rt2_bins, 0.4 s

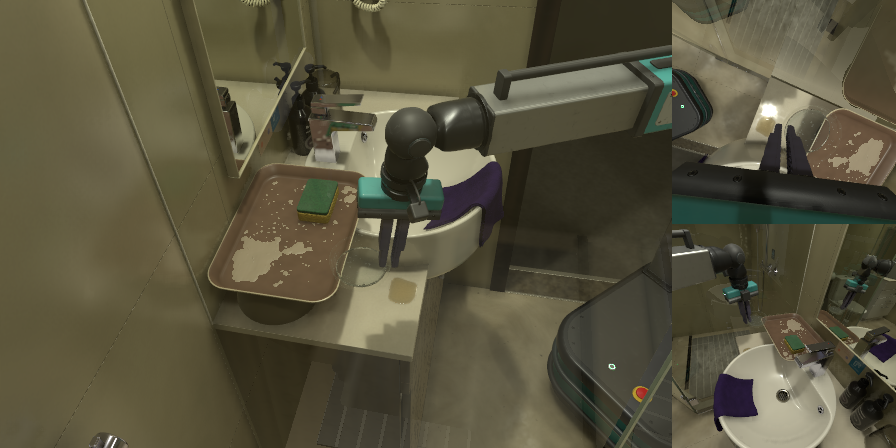R 798 -214 163, 12 -6 -99, 86 -50 13, 9. Camera 1175 358 970, -31 -62 -72, -85 52 -8

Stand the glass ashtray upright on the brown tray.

0 156 81 128 128 128 128 255
